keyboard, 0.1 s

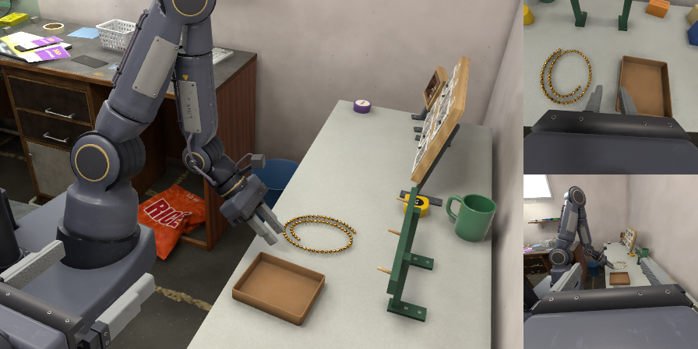R -162 377 382, 44 7 90, 90 -4 -44, 110. L 45 685 812, 67 69 -28, -38 0 -92, 30. Camera 757, 2 55 83, 100 -3 0

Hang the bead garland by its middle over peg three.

L> d4 f1 w1
